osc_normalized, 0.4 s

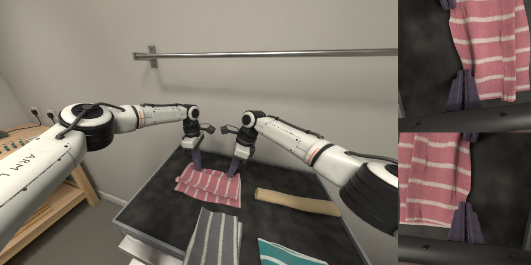R 599 3 976, -2 19 -98, 100 -8 -4, 2. L 602 148 976, -4 -14 -99, -100 8 3, 2. Base. Head 15 28. Camera 158 24 1400, 85 23 -47, 26 -97 0

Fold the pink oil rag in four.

[-0.018, -0.009, 0.165, -0.005, -0.156, 0.000, 0.95, -0.006, -0.006, 0.171, -0.019, -0.151, -0.001, 0.95, 0.000, 0.000, 0.000, 0.000, 0.000]
